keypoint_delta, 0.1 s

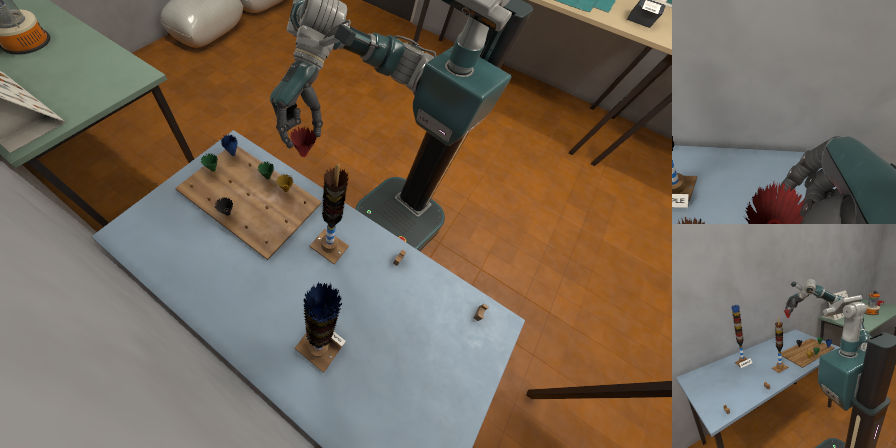R -39 486 485, 23 89 -38, -84 -1 -54, 32, tips 15 14 125, 15 79 125, 6 43 69, -10 41 62, -22 40 56. Base. Camera 898, 6 87 49, 100 -6 0

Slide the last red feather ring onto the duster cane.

R532471484493500498521500510t500503500i500497500m500500500r500500500l500500500 B500500500
